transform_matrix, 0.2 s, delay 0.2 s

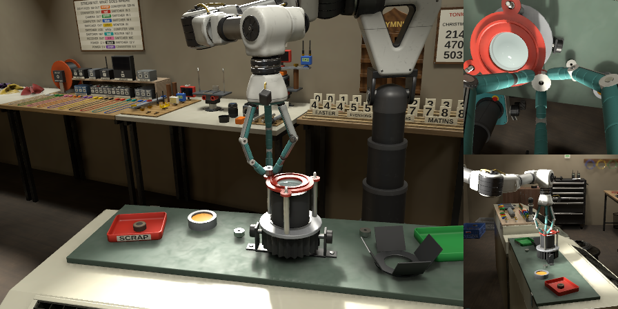R 515 -368 1038, 0 1 -100, -50 -87 0, 19, tips 0 -15 198, 14 7 199, -14 9 199. Base. Camera 1385 -335 1364, -94 -12 -32, -11 99 -5
matrix: 0.868 -0.496 -0.004 0.515 -0.496 -0.868 0.007 -0.368 -0.007 -0.004 -1.000 1.038; gripper: 0.019; thumb: 0.000 -0.015 0.198; index: 0.014 0.007 0.199; middle: -0.014 0.009 0.199
base: 0.000 0.000 0.000

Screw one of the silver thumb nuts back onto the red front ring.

matrix: 0.844 -0.537 0.003 0.515 -0.537 -0.844 0.004 -0.368 0.001 -0.005 -1.000 1.038; gripper: 0.004; thumb: 0.000 -0.010 0.197; index: 0.006 0.005 0.196; middle: -0.005 0.003 0.196
